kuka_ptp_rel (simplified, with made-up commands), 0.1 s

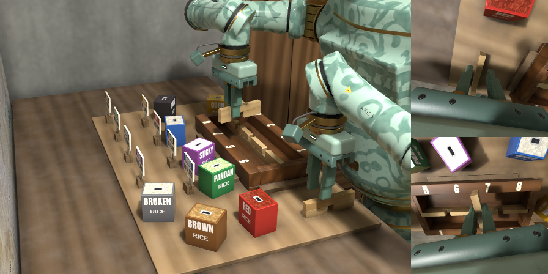R joints 107 32 -82 121 -125 121 38, 430 -112 113, 1 0 -100, 18 -98 0, 11. L joints 82 52 -63 137 135 -132 -47, 389 188 67, 0 0 -100, 5 -100 0, 28. Torso joints 209. Base. Camera 865 855 541, -32 -85 -42, -93 36 -1

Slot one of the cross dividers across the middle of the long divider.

R: PTP_REL {A1 -1.34, A2 -0.48, A3 0.15, A4 1.23, A5 -1.21, A6 0.00, A7 4.56}
R: GRIP(0.0)
L: PTP_REL {A1 0.06, A2 -0.05, A3 -0.05, A4 -0.01, A5 0.03, A6 -0.02, A7 0.07}
